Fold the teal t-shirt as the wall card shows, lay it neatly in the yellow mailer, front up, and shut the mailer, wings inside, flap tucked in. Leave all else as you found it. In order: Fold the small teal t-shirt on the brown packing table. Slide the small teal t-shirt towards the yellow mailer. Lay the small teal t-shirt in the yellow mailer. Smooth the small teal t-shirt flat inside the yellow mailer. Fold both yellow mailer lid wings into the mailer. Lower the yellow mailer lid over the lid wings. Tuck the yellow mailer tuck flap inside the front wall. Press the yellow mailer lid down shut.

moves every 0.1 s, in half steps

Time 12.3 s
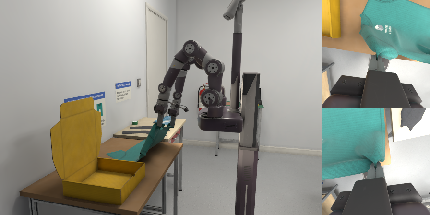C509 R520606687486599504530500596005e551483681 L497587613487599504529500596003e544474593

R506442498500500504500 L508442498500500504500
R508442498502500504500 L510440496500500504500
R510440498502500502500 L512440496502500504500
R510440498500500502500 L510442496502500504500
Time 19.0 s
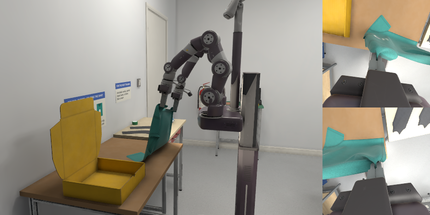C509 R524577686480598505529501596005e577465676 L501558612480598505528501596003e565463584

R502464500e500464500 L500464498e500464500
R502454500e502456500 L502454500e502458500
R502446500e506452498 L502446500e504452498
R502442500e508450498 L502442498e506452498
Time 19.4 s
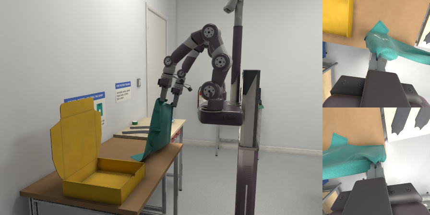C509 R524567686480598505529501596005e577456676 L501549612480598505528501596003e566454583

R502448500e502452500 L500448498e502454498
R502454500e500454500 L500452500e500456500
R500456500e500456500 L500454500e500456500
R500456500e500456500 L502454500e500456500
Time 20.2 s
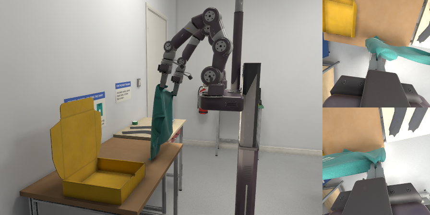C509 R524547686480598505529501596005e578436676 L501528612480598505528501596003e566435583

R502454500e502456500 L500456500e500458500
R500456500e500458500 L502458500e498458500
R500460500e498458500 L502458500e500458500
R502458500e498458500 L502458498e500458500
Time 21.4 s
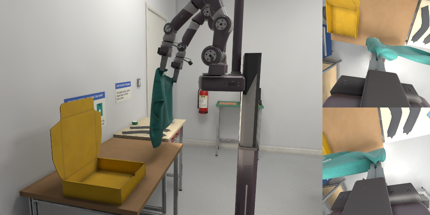C509 R524524686480598505529501596005e576412676 L501506611480598505528500596003e565410584

L502496500
hold
hold
hold
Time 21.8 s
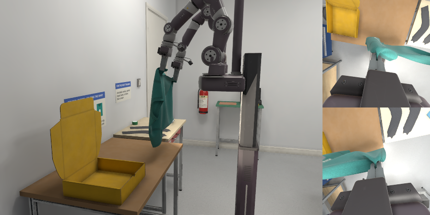C509 R524524686480598505529501596005e576412676 L501505612480598505528501596003e565410584

hold
hold
hold
hold
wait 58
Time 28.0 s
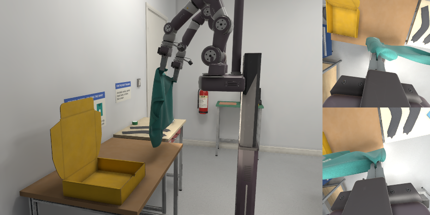C509 R524524686480598505529501596005e576412676 L501505612480598505528501596003e565410584

R508500500 L508498498
R512500498500500498500 L514498494500500498500
R518498496500500496500 L520498492500500496500
R520500494498500494500 L522500492498500494500
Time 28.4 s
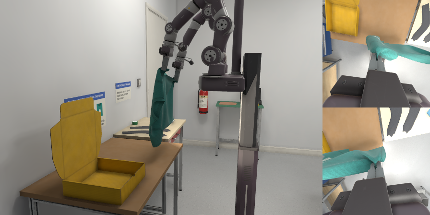C509 R526524686482598505529500596005e578412676 L504505611482598505528500596003e567410583

R524502494498500494500 L526502492498502494500
R526502494498500492500e506498500 L528502490498502492500e504490498
R526502492498500492500 L528502490498500492500e504492500
R524506492498500490500e504498500 L528504490496500490500e500492500
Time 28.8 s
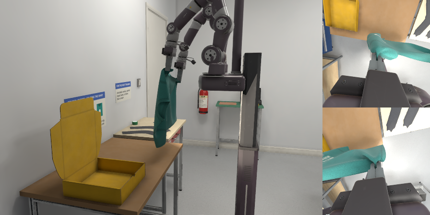C509 R532525684488599503529500596005e579411675 L510506609488599504529500596003e568408582

R522508494498500488500e492502502 L526506492496500488500e498498500
R518508496498500490500 L520508494498500488500
R510512498498500490500e496500502 L512512496498500490500e484496508
R504516500498500492500e496508502 L504514498498500494500e476494510
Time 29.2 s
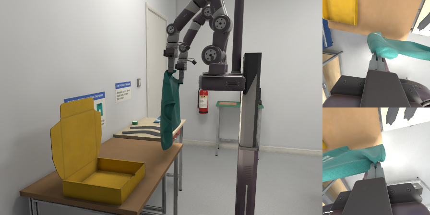C509 R535527683495600502529500596005e577412676 L514508607496600502529499596003e566408583

R496522502e496510502 L494520500498500498500e472496514
R488526504 L488526502e466500516
R484530506 L486528504500500500500
R484530506 L484530506
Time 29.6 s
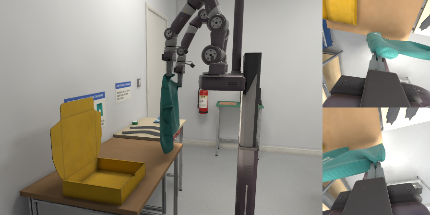C509 R532533684497600501529500596005e571416677 L511514608497600501529500596003e559408586

R482530506e444506511 L480530506e480508508
R478528506 L478528506
R476530508 L474528508500500502500
R474528508 L474528508
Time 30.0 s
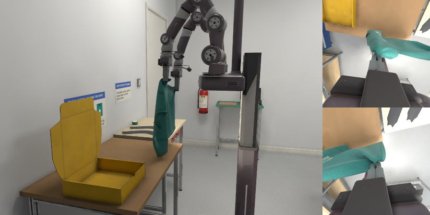C509 R527540686497600501529500596005e560419679 L506521610497600501529500596003e551411590

R472528510500500502500 L474528508
R472530510 L470528510
R470530510 L468530510
R468530510502500502500 L468530510502500504500
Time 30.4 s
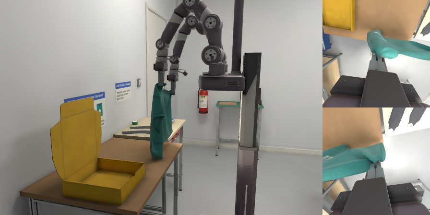C509 R520547688496600501529500596005e552425681 L499528612497600501529500596003e542415594

R466532510 L468530510
R468532510 L468532510
R470530510500500504500 L468532510
R468530510 L470532510
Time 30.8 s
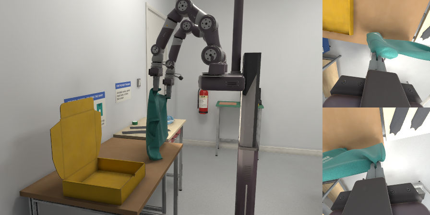C509 R512554690495600501529500596005e544432683 L491536614496600502529499596003e533420597

R468532510 L470530510
R468532510 L468532510500500504500
R468534510502500502500 L466532510
R468534510502500504500 L466534510
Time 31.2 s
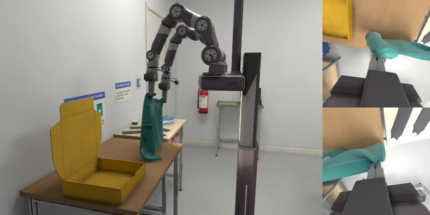C509 R505562692495600502529500596005e537440685 L484543617495600502529500596003e524427600

R468534510 L468534508
R468534510 L468534510502500504500
R468534510 L466534510
R466534510502500504500 L466534510
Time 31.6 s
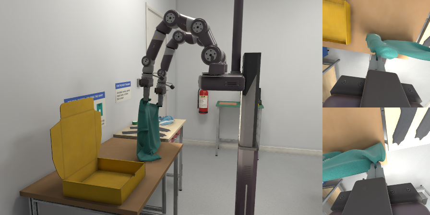C509 R497570695494600502529500596005e532449686 L476552619494600502529499596003e517435603

R468532510 L470530510500500504500
R472530508 L472528510
R478526508500500502500 L476526508
R480522508 L480522506
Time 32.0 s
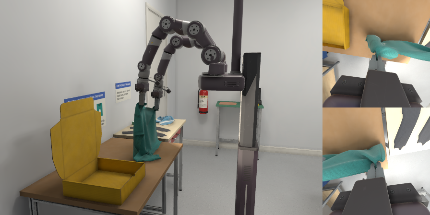C509 R491577697493600502529500596005e528457687 L470558621493600502529500596003e511442605

R482518506 L484518504
R486514504 L486514504502500502500
R490512504 L488510504
R492508502500500502500 L492508502500500502500
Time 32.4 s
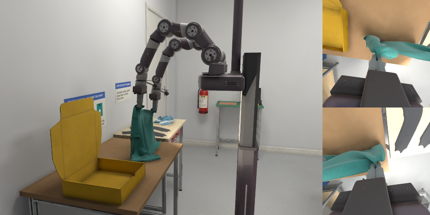C509 R487581698492600502529500596005e526462688 L467562622492600503529499596003e508446606

hold
L500500500
hold
R502498500
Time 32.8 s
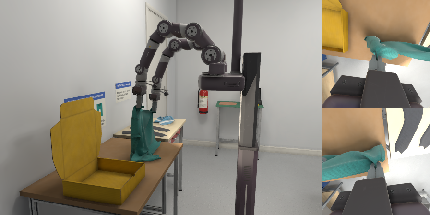C509 R487581698492600502529500596005e525463688 L466562622492600503529500596003e508447606

hold
hold
hold
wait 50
Re502502500 L504496500e502504498
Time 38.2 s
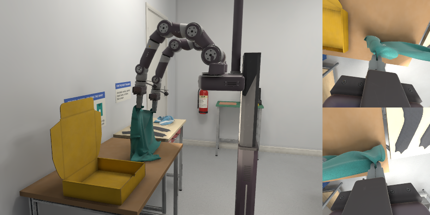C509 R487581698492600502529500596005e525463688 L466562622492600503529500596003e508447606

Re504504498 Le506506498
Re504504498 Le506508496
R502496500e506504498 L502496498e506508496
R502496500e506506498 Le506510496
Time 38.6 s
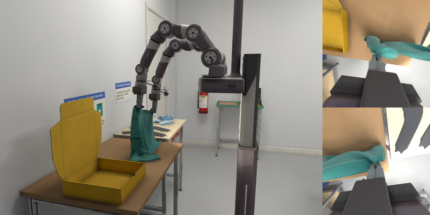C509 R487581698492600502529500596005e527463688 L466562622492600503529500596003e510448605

Re506506498 Le510512494
Re508508496 Le510512494
Re510508496 Le510512494
Re508508496 Le510512496
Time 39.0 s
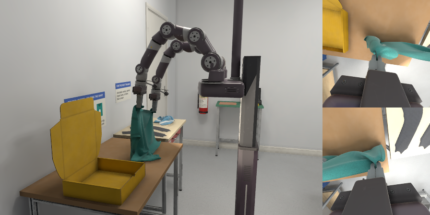C509 R487581698491600502529500596005e529464688 L466562622491600503529500596003e512450604

Re508508498 Le508512496
Re508508498 Le508510496
Re506508498 Le508510496
Re506506498 Le508510496
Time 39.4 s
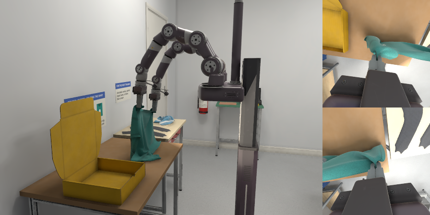C509 R487581698492600502529500596005e531466687 L466562622492600503529500596003e514452604

Re506508498 Le506510496
Re506508498 L502496498e506510496
Re506508498 Le506510496
Re506506498 Le506510496
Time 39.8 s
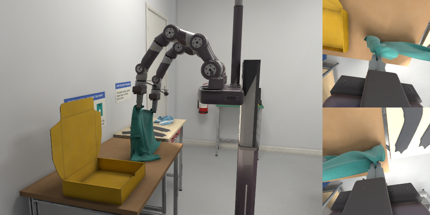C509 R487581698492600502529500596005e532467687 L466562622492600503529500596003e516454603

Re504506498 L502498500e506510498
Re504506498 Le504510498
Re504506498 Le504510498
Re506506498 Le504508498
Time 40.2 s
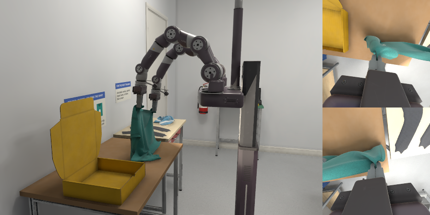C509 R487581698492600502529500596005e533468687 L466562622492600503529500596003e518456602

Re506506498 Le504508498
Re504506498 Le504508498
Re504506498 Le504508498
Re504506498 Le504508498
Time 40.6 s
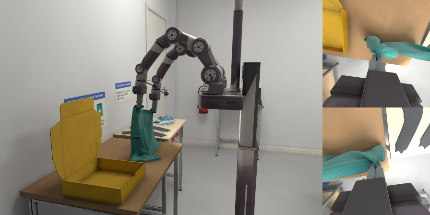C509 R487581698492600502529500596005e535469686 L466562622492600503529500596003e519457602

R502498500e504506498 Le504508498
Re504506498 Le504508498
Re504506498 Le504508498
Re504506498 Le504508498
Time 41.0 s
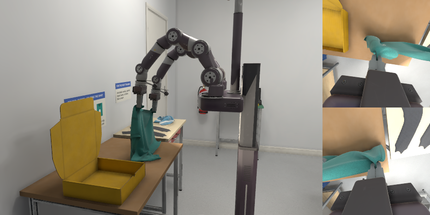C509 R487581698492600502529500596005e536470686 L466562622492600503529500596003e520458601

Re504506498 Le504508498
Re504506498 Le504508498
Re504506498 Le504508498
Re504506498 Le504508498
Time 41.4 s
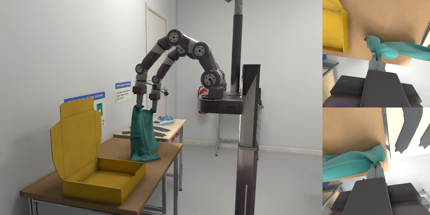C509 R487581698492600502529500596005e537471686 L466562622492600503529500596003e521460601

Re504506498 L504498498e504508498
Re504506498 Le502508498
Re502506498 Le502508498
Re502506498 Le502508498
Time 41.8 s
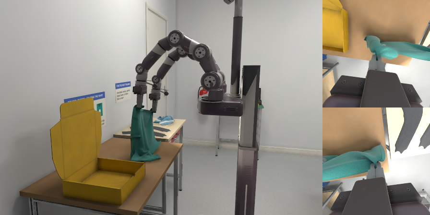C509 R487581698492600502529500596005e538472685 L466562622492600503529500596003e523461600

Re504506498 Le502508498
Re504506498 Le502508498
Re504506498 Le502508498
Re502506498 Le502508498
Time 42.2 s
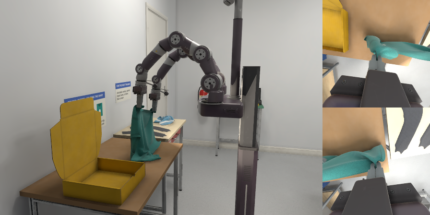C509 R487581698492600502529500596005e539473685 L466562622492600503529500596003e524463600

Re502506498 Le502508498
Re502506498 Le502508498
Re504506498 Le502508498
Re504506498 Le502508498
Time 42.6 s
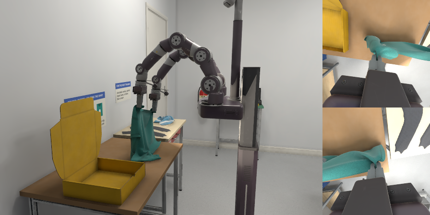C509 R487581698492600502529500596005e540474685 L466562622492600503529500596003e524464600

Re504506498 Le502508498
Re502506498 Le502508498
Re502506498 Le502508498
Re502506498 Le502508498
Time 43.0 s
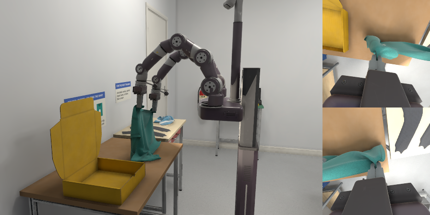C509 R487581698492600502529500596005e541475685 L466562622492600503529500596003e525466599

Re504506498 Le502508498
Re504506498 Le502508498
Re504506498 Le502508498
Re504506498 Le500508498
